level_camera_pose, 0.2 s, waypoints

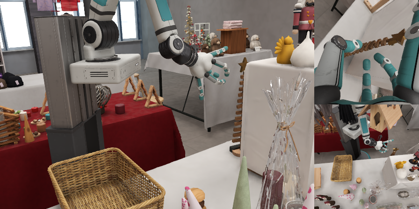R 240 216 1072, 77 52 37, 42 3 -91, 35, tips 0 -28 147, 111 -36 131, 15 20 147, -14 19 147, -109 -35 133. Camera 558, -1 29 96, 100 4 0
R560554518577552537542503409035t500500500i500500500m500500500r500500500l500500500

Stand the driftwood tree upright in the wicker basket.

R565545514584539538540501409029t500501500i501499498m499499500r500500499l496498496
